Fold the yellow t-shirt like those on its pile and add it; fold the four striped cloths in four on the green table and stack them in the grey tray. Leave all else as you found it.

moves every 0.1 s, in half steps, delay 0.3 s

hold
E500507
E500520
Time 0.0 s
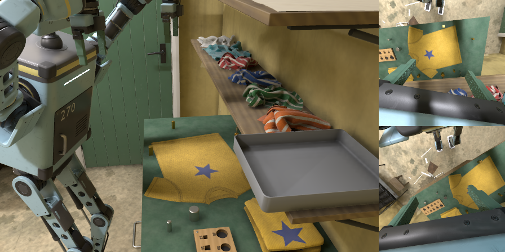C528 R429562476499600500520500598110e399534410 L483563551501600500521500598110e440534610

E500529
E500526
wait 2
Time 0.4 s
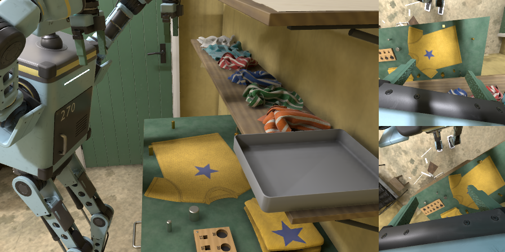C528 R429562476499600500520500598110e399534410 L483563551501600500521500598110e440534610

hold
hold
hold
hold
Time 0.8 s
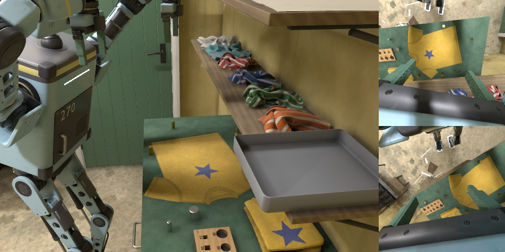C528 R429562476499600500520500598110e399534410 L483563551501600500521500598110e440534610

hold
B500500507
B500500522
B500500540
B500500553
B500500561
B500500563
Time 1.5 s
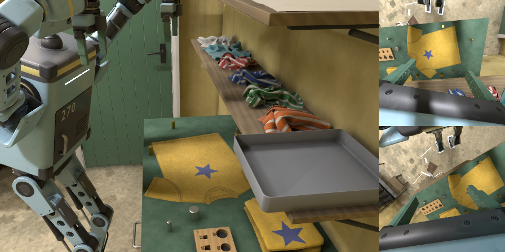C528 R430562477499600500517500599110e403534411 L482563554501600500518500598110e437534612

B500500559
B500500548
B500500533
B500500515
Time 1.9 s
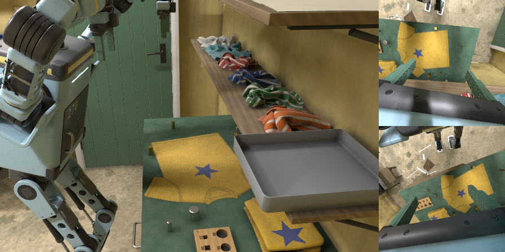C528 R437562489499600500499500600110e421534418 L474563574501600500500500600110e420534623

hold
hold
R502506500 L502506500 B500500501
R510524501500500504500e516522502 L506524501500500502500e512520505
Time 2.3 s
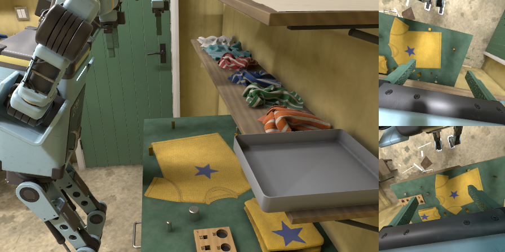C528 R440562497499600500489500599110e432534425 L468563585501600500489500599110e408534627

R524552503499500510500e538550504 L508542503500500504500e519542510
R536574504498500514500e550570505 L506548503e519552512
R532568503499500512500e542566507 L498528500500500498500e505544511
R518548502499500508500e528548505 L490512497500500496500e499530506
